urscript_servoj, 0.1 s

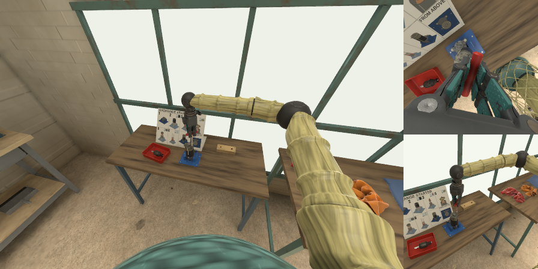R joints 93 26 84 88 -87 -86 -47, 809 -12 269, 0 0 -100, -94 -33 0, 14. Torso joints 788. Camera 135 -9 826, 76 -8 -64, -10 -99 0
servoj([1.6246, 0.4521, 1.4649, 1.5401, -1.5199, -1.4952, -0.8232])
rq_move(223)
set_torso([0.788])

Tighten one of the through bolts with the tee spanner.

servoj([1.6326, 0.4508, 1.4493, 1.5442, -1.5185, -1.4812, -0.3825])
rq_move(255)
set_torso([0.789])
